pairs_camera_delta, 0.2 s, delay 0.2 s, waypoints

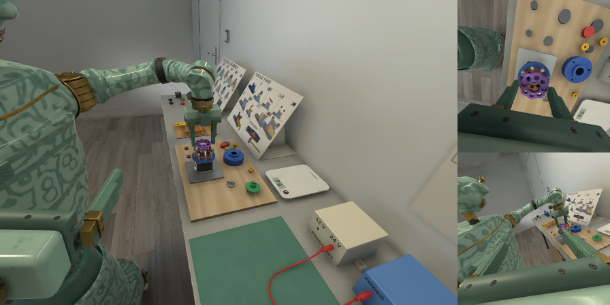R -197 29 242, -11 -49 87, 98 9 18, 110. L -87 -39 706, -5 84 55, 95 -13 29, 58. Camera 1322, 5 -83 -55

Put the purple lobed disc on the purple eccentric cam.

R: position x=+0 y=+0 z=-1 | L: position x=+0 y=+3 z=+2 rotation rx=+0.2 ry=+0.1 rz=+0.2 grip=-10
